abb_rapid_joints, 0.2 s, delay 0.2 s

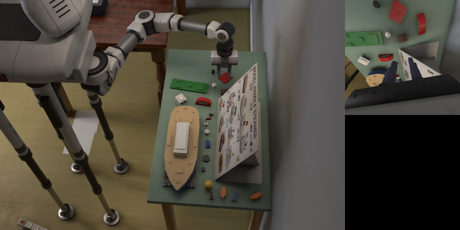R joints -70 90 82 92 81 94 64, 741 186 151, 1 -17 -99, 100 5 0, 32. Torso joints 592. Base. Camera 736 -1012 1528, -12 57 -81, 99 10 -7
MoveAbsJ [-70.0,90.4,81.8,92.3,80.5,93.8,64.1], vmax, fine, tool0;
g_MoveTo 31.7;
Set_torso [591.8];
Set_base [0.0,0.0,0.0];

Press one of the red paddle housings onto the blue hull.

MoveAbsJ [-60.8,87.1,84.8,68.5,83.2,91.5,78.8], vmax, fine, tool0;
Set_base [0.1,-0.1,0.0];
